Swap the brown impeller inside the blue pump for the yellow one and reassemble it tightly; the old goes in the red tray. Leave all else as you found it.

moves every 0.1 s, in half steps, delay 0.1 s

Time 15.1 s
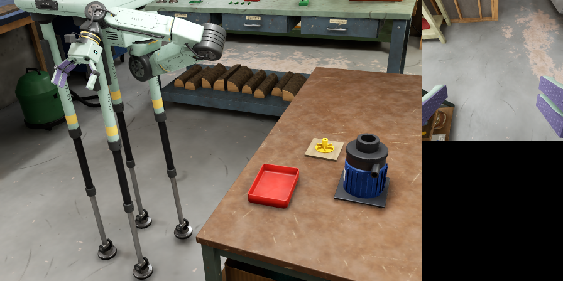C530 R384622556469569435411504546120e489607590

hold
B503500499
B511499498
B523497496
B534495494
B543494493
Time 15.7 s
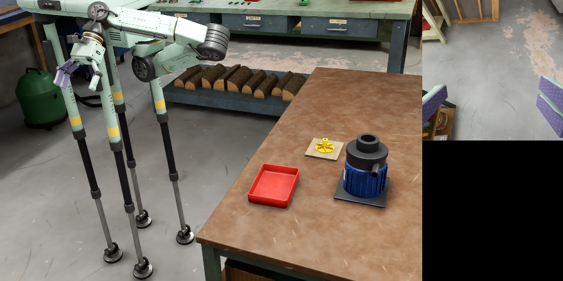C530 R390622550468569435412504547120e495607583

B551493491
B558492490
B561491489
B564491488
B563491489
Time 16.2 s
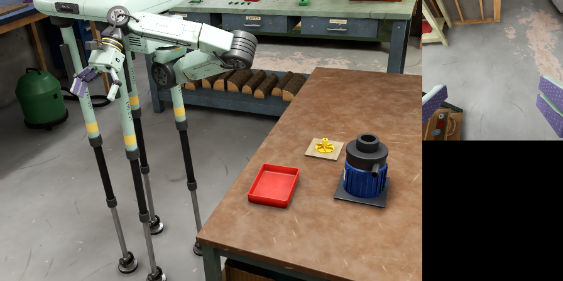C530 R409623529466569436414504551120e516607558

B562491489
B559492489
B553493490
B546494492
B536495494
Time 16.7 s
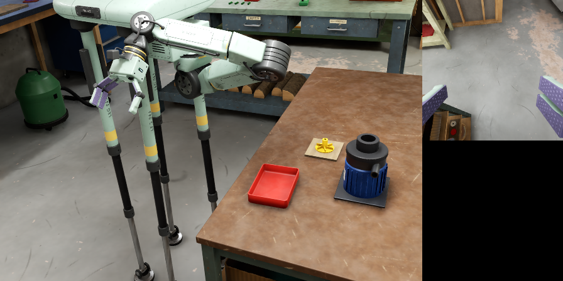C530 R427623507463569438416504554120e535607532

B525497496
B514498497
hold
hold
hold
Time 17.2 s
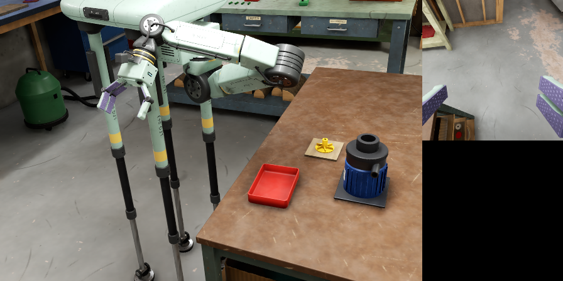C530 R431622502463569438416504555120e539607526

hold
hold
hold
R520502500499502496500
R545504501498506489500
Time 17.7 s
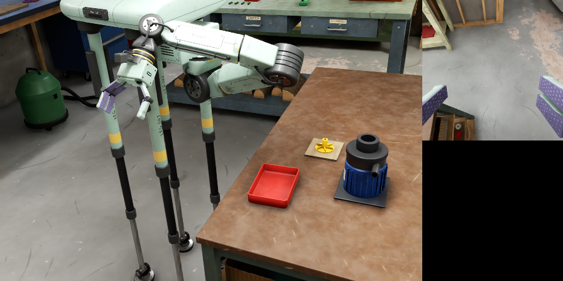C530 R433623502463569438417505555120e540607527

R569504500497512483500
R588506500497516477500
R600508501496518471500e556552543
R604508502497522465500e550550543
R604508500498524463500e547542551
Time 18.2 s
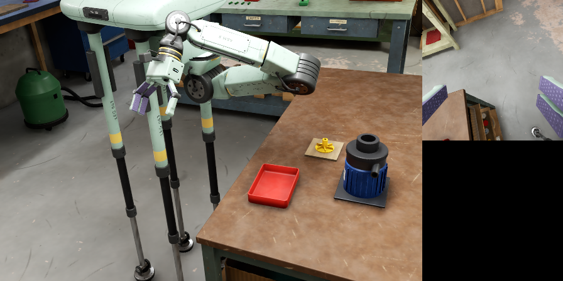C530 R456624503470575441430525567120e555620538

R606508500498528459497e550522572
R608508500499530457500e550502592
R606508502499532455496e544490601
R604508502501534455500e534486599
R604506500503536456500e526478601
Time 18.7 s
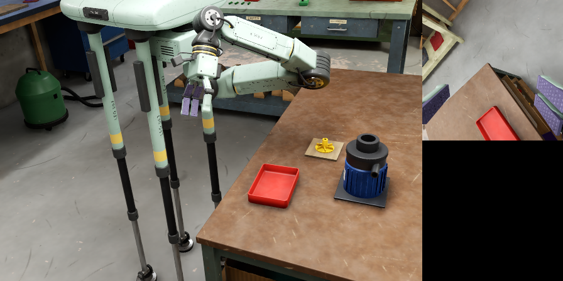C530 R485627503485583447468547582116e567623562

R608506500506538454500e519476602
R604506502506538454500e510478588
R604508502508540455500e505476585
R606508502509540457497e498474579
R604506502511538457500e493468574
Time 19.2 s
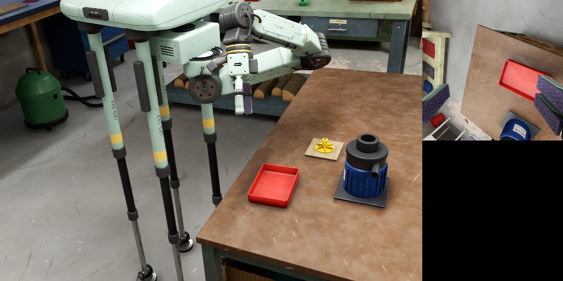C530 R515629503502589455521544587114e570617587

R606506502513540458500e492478558
R604506502515538460500e491480551
R606506500514538462500e493488542
R604506500514536464500
R604508500515534468500e497502524
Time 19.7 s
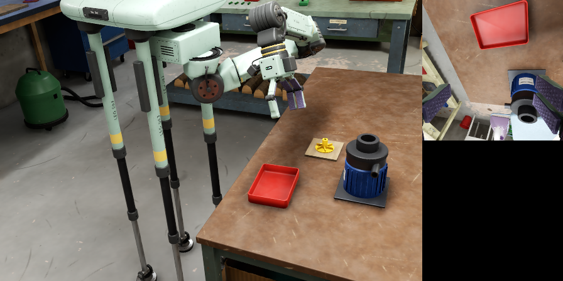C530 R544630504520591463563517575113e569614599

R604508500516530471497e495496523
R604504502514528472500
R598504500513524476500
R590506499512520480500
R568506498507514485500
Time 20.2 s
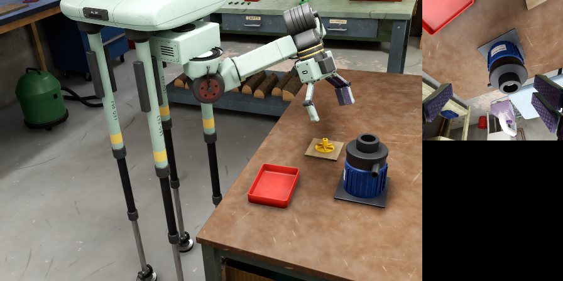C530 R571632504531590469582492557110e568615604

R547504498504508491500
R521500498
hold
R500500498500500498500
R500500498
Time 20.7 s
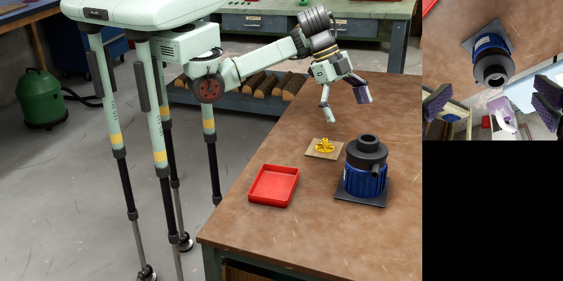C530 R578633504533589470583487554110e568616604

R500502498500500500492
R510508490507500508500
R521516480513500515480
R528518473520500521500
R532520472525502526477e501482429
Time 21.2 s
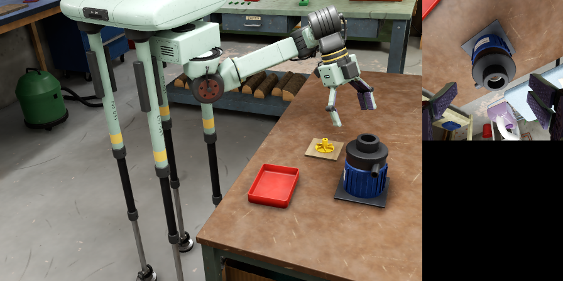C530 R582635500524595478585490552091e569615596

R532520476527502528500e497484426
R527524479525502528486e497494426
R517530485520500523500e496492444
R508534491516500514500e492488468
R502530498507500506500e499498487
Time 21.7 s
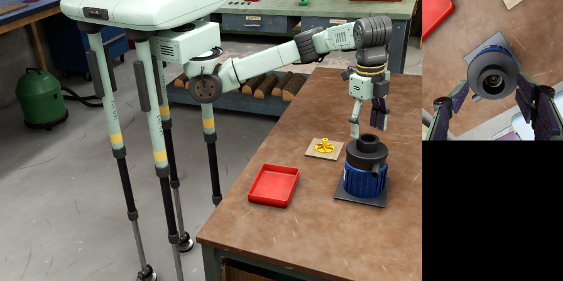C530 R588643495501600499587500550070e568611579

R502526500502500502500e504510503
R502526500e505512507
R500524500
R500514500
R500504500
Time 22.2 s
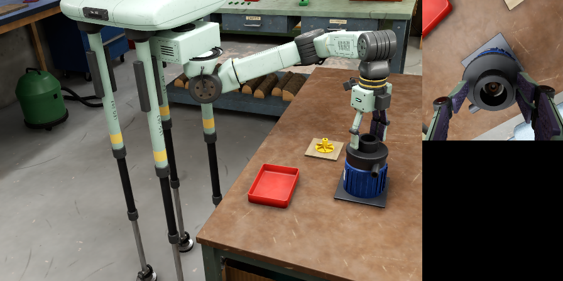C530 R588649495500600500587500550070e569614580

hold
R500500500500500500460
R500500500500500500460
R500500500500500500460
R500500500500500500460
R500500500500500500460
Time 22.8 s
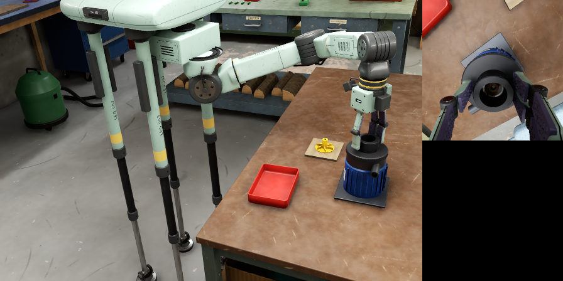C530 R588649495500600500587500550054e569614580

R498500500500500500490
R498500500500500500490
R498500500500500500490
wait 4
R500500498500484500500
R501500496500466500500
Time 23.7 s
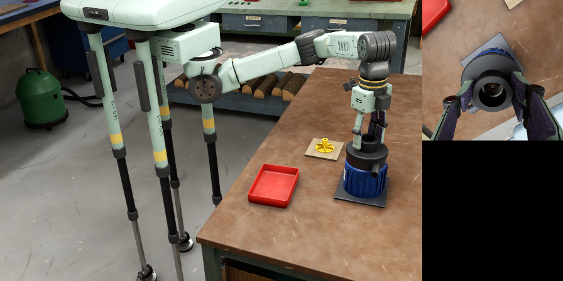C530 R588649495500600500586500551054e569614580

R503500496500448500500
R503498496500428500500
R503498496500406500500
R502498498500390500500
R500498500500386500500
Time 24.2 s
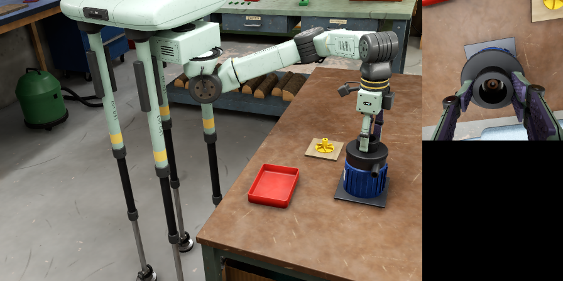C530 R589649494500600500537500593054e568611579

R498498500500384500500
R498496500498384500500
R498496498498388500500
R498496498498386500500
R498496498498386500500
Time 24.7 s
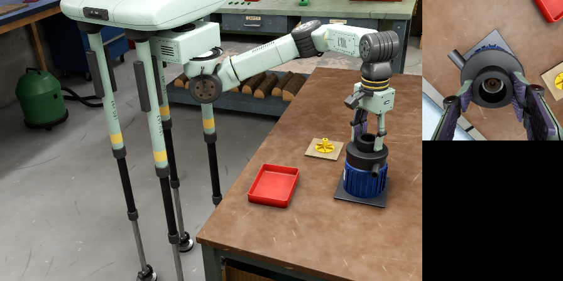C530 R589649495500600501435500576053e566606580

R498496498498386500500
R499496496498384500500e496490501
R501496496498388500500
R501494496498386500500e494488499
R501494496498386498500e500502498
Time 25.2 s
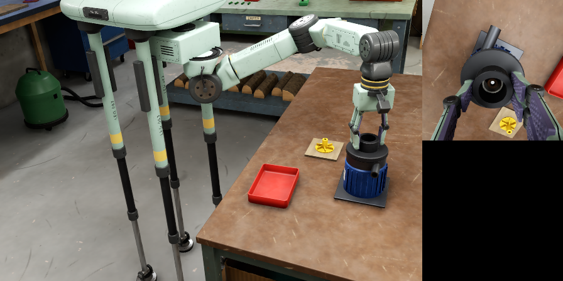C530 R589649495500600501403500477053e564602580

R501494496498388498500
R501494496498386498500e498496498
R503494496498384498500e502502498
R503494496498384498500
R503494496500386498500e498500498
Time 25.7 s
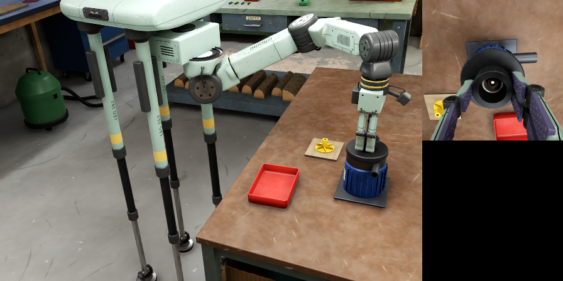C530 R589649494499600500474500403053e564602580

R503492496500384498500
R502492498500386498500e496494497
R504492499500386498500e502504498
R504492499500390498500e498498498
R502492498500400500500
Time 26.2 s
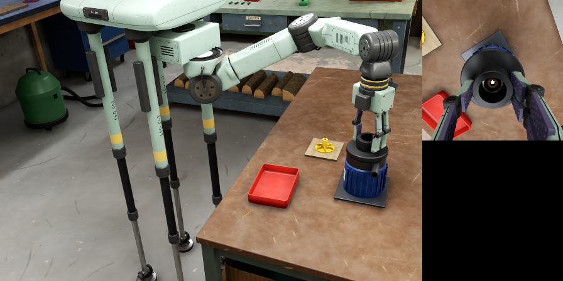C530 R589649494500600500573500432053e564602580

R502492500500420500500
R502492500500454500500
hold
hold
hold
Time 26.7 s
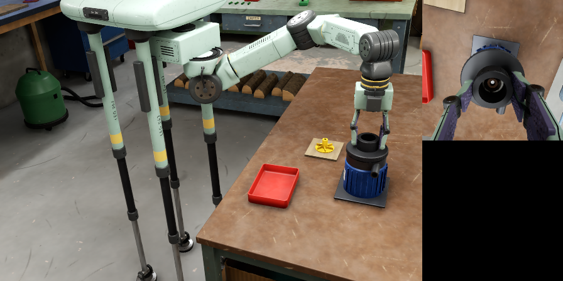C530 R589648494500600500597500475053e563600580

R502492500500500500513
hold
hold
hold
hold
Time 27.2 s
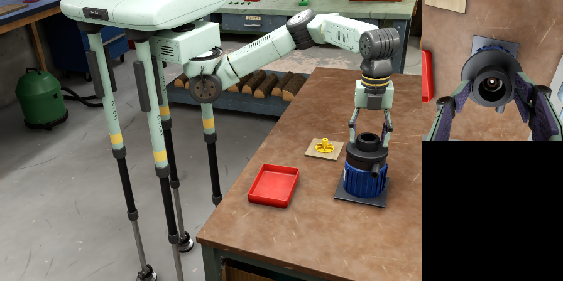C530 R589647494500600500597500475067e563600580

hold
R500500500500518500500
R500500500500550498500
R500502500500580498500
R500502502500602500500
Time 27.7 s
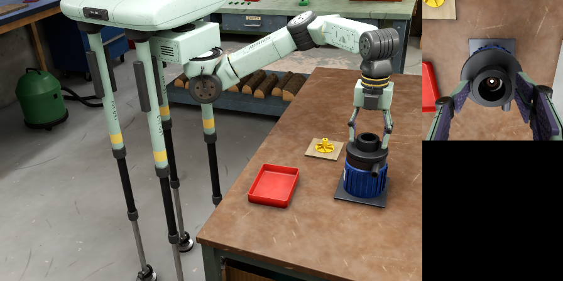C530 R589648494501600500582499443067e564602580

R500500500500614500500
R500500500500616500500
R500500500502616500500
R500502500500616498500
R500502500500614498500
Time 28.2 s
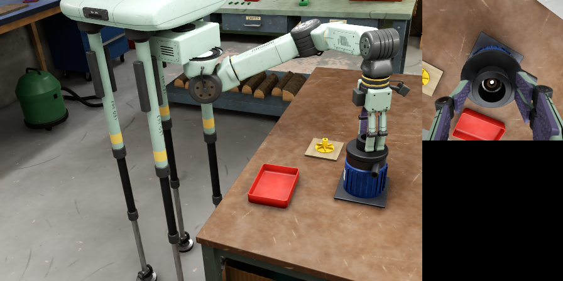C530 R589648494500600500487500401067e567607579

R500500500500616500500
R500500500500616500500
R500502500500614500500
R500502500500616498500
R500500500500616500500
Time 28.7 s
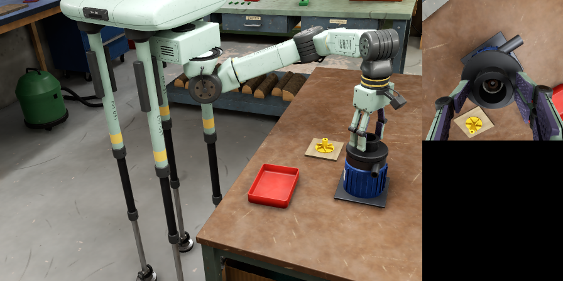C530 R589648494500600500406500467067e568612579

R500500500502618500500e498496498
R500500500500614500500
R500500500500614500500
R500502500500618500500e500504498
R500502498500618500500e496488501
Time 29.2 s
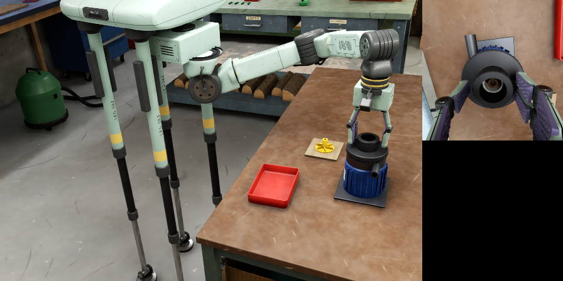C530 R589648494500600500428500570067e568613578

R500500500500618498500
R500500500500618500500
R500502500500616500500e502506498
R500500500500614500500e497492504
R500498500500618500500
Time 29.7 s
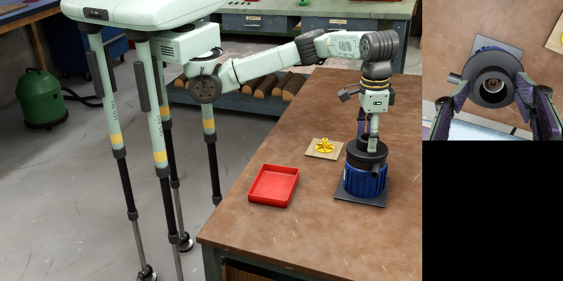C530 R589648494500600500531500595067e568612578

R500500500500610500500
R500502500500590500500
R500502500500564500500
R500500500500530500500
hold
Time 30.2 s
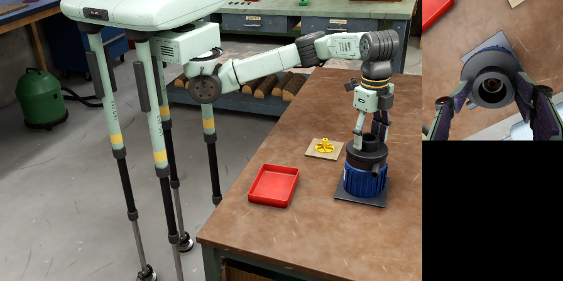C530 R589648494500600500586500551067e569615578

hold
R500500500500498498460
R500500500500500498460
R500500500500500500460
R500500500500500502460
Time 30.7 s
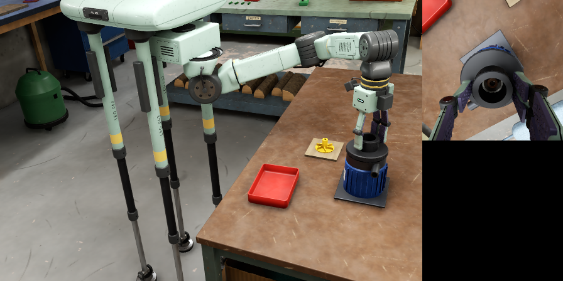C530 R589648494501600500586500551054e569615578

R500500500500500500460
R500500500500500500490
R500500500500494500490
R500500500500466500490
R500500500500434500500
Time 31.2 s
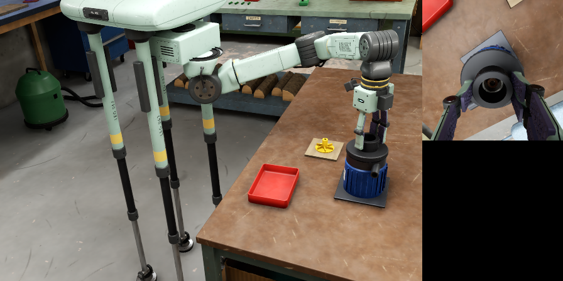C530 R589648494500600500580500560054e569614578

R500500500500408500500
R500498500500392500500
R500498500500382500500
R498498500500384500500
R498498500498384500500
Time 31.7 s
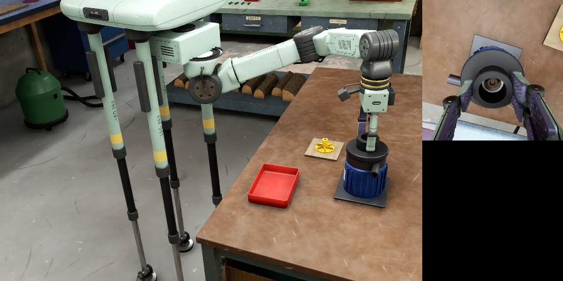C530 R589648494500600500492500600054e568610579

R498498500498382500500
R498498498498384500500
R498498498498384500500e491474504
R498496498498382500500
R500496498498384500500
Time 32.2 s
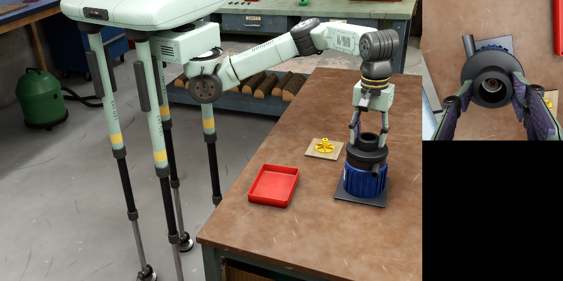C530 R589648495500600501407500536054e565604580

R500496498498386500500e494486501
R501496496498382500500e498496500
R501496496498382500500
R501496496498382498500e500500500
R501496496498382498500
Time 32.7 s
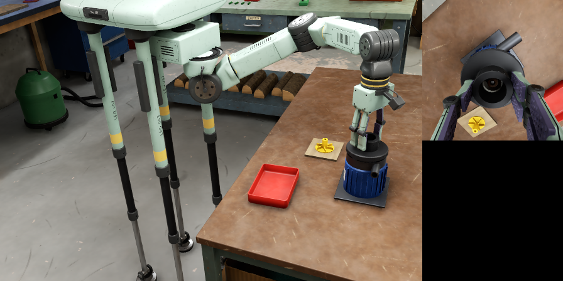C530 R589648495500600500426500432054e564602580

R503494496498384498500e498494500
R502494498498384498500e502504498
R502494498500382498500
R502494498500384500500e498498498
R502494498500384498500e500500498
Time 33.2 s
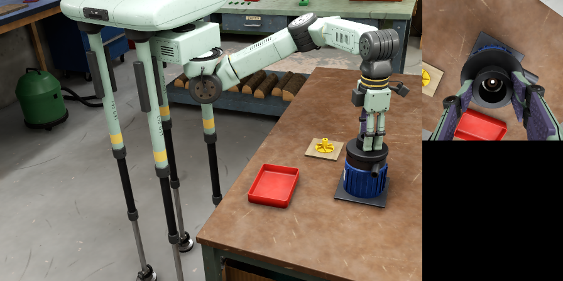C530 R589648494500600500528500404054e564602580

R502494498500384498500e500500498
R502494500500386500500e500502498
R502494500500400500500
R502492500500420500500
R502494500500452500500
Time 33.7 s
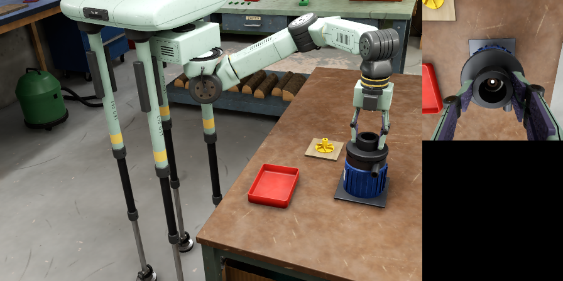C530 R589648494500600500595500470054e564601580

hold
hold
hold
R502494500500500500512
hold
hold
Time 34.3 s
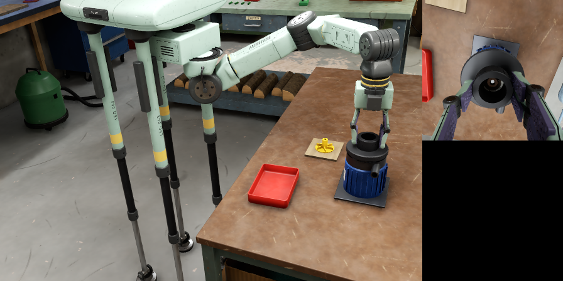C530 R589648494500600500597500476055e563600580

hold
hold
hold
R500500502500518500500
R500500502500550500500
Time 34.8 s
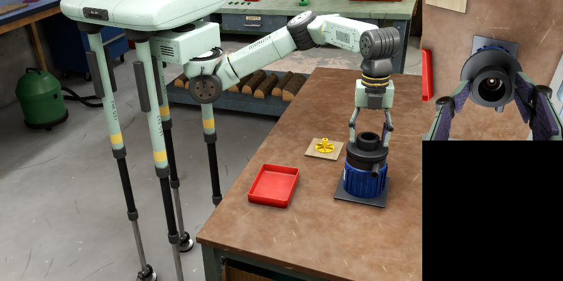C530 R589647494500600500597500474066e564601580

R500500500500580500500
R500500498500602500500
R500502500500614498500
R500502500500614498500
R500502500500618500500
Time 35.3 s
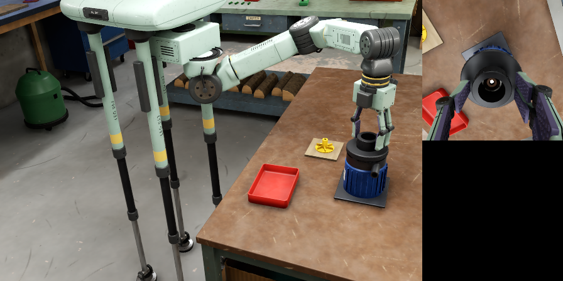C530 R589647494501600500542500409066e566606580

R500500500500616500500e511526496
R500500500500616500500
R500500500500618500500
R500502500500616498500
R500502500500616498500
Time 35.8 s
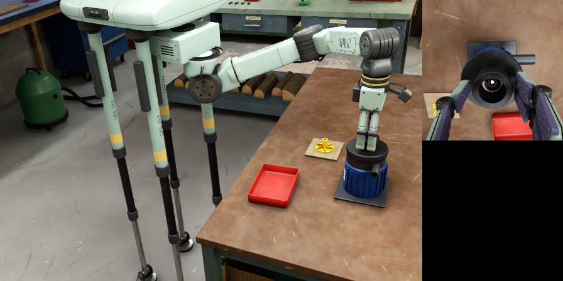C530 R589647494500600500437500423066e568612579

R500500500500614500500
R500500500500616500500e498494500
R498502500502618500500
R500500500500614498500
R500500498500616500500e500500500
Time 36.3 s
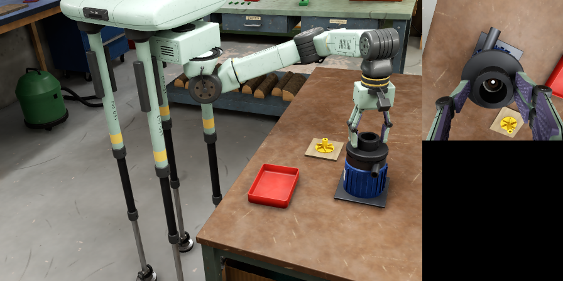C530 R589647494500600500402500521066e568613578

R500500500500618500500e498490502
R500500500500618500500
R500500500500616500500
R500502500500618500500e500500500
R500502500500616500500e497490504
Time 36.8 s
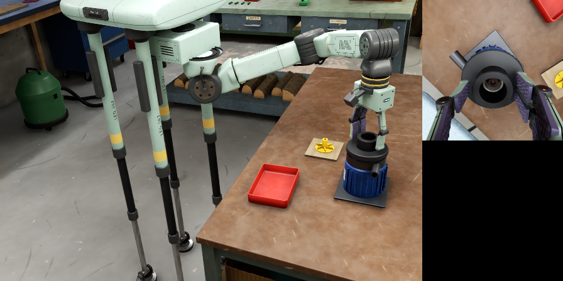C530 R589648494500600500477500597066e568613578

R500500500500614500500
R500500500500618500500
R500502500500610500500
R500500500500594498500
R500500500500564498500
